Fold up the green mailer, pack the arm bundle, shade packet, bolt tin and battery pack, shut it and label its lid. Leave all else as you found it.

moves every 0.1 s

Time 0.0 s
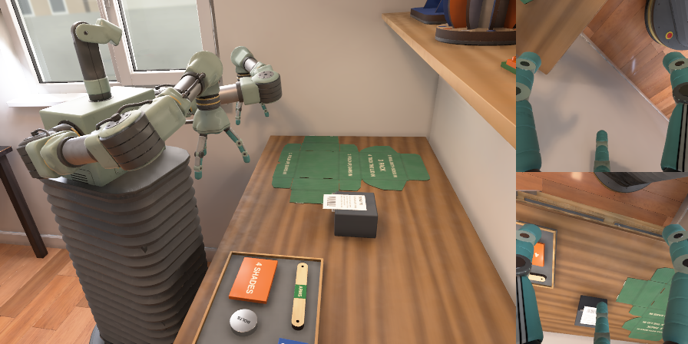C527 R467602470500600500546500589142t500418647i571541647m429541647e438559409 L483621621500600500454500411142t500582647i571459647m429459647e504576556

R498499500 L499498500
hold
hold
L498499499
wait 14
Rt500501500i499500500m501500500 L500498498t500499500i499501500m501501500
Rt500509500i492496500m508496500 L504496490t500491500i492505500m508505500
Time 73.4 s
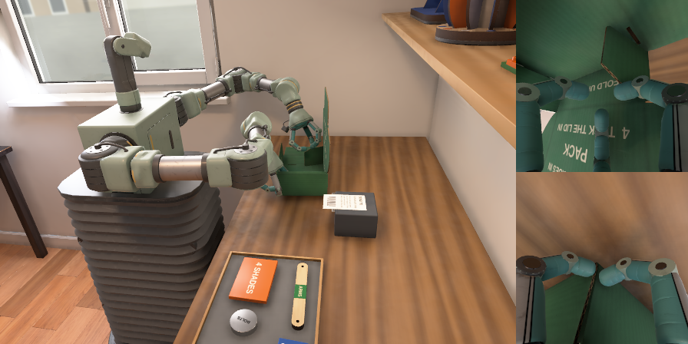C527 R508652508522597496479509597013t500483629i504503622m482511633e489593441 L542635554530581449535540585032t500524632i521488633m480488633e474586632

hold
hold
Ri492495493 L498504498499501502500t500500503i496503500m504503500
Rm514489487 L498497495499503502500t500497501
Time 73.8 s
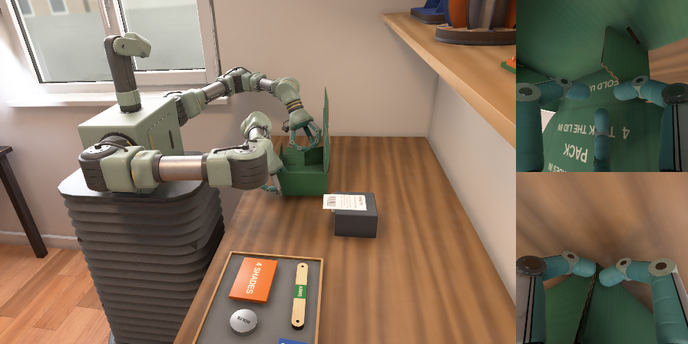C527 R508652508522597496479509597011t500483629i504504622m484510633e489593441 L542634554530581450535540585029t500523633i519489633m481489633e474586632

Ri492495492m513489488 L497488488501509501500t500496500i496503500m505503500
L495479480503515500500t500496500i495502500m505503500
Rt500505498i497497497m507494493 L493474469505518499500t500496499i495502500m505502500
Rt500503499i499498499m505496495 L490476460506520498500t500496500i495502500m505503500
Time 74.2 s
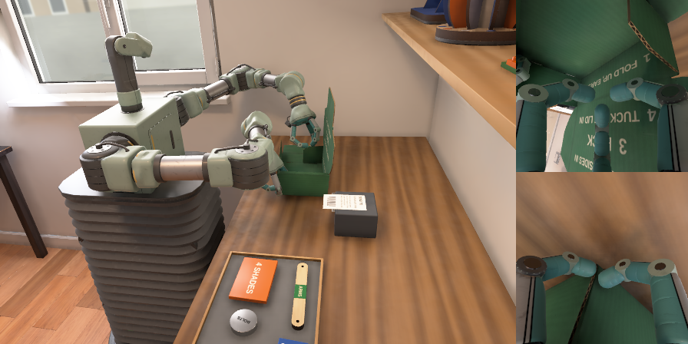C527 R508652508522597496479509597010t500484629i503503621m485508632e489593440 L541628546521583449549536579017t500518633i514492633m487492633e479583628

L489481454506520498500t500496500i496503500m505503500
Rt500506498i496496497m507494494 L489487451506520498500t500496500i496503500m505503500
Rt500510498i492495496m511492494 L489492449506520498500t500495500i496503500m505503500e529484459
L489497448506520498500t500495500i495503500m505503500
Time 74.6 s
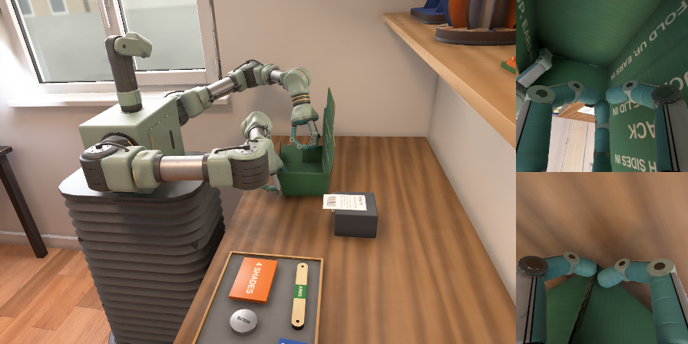C527 R508652508522597496479509597009t500485631i503502621m484509633e489593440 L537624528510587451569529566006t500513633i510495633m492496633e489577616

Ri492495495m511491493 L488501449506520498500t500495500i495503500m505503500
Rt500509495m512491491 L488505451506520498500t500495500i495503500
L490509456506520498500t500495500m503501499
Rm513492491 L492512463506520498500i498501498
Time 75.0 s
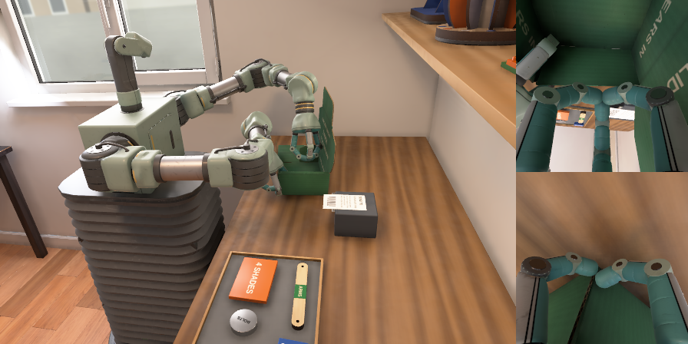C527 R508652508522597496479509597007t500486632i502501621m484508634e489593440 L534627511500590457584523549000t500508634i507496635m494497635e498573600

L494514473505517498500t500497497i495503496m506503496
Ri494497496 L495514481504514498500t500497497i494503496
L496513489503509499500
L497512494m505503496
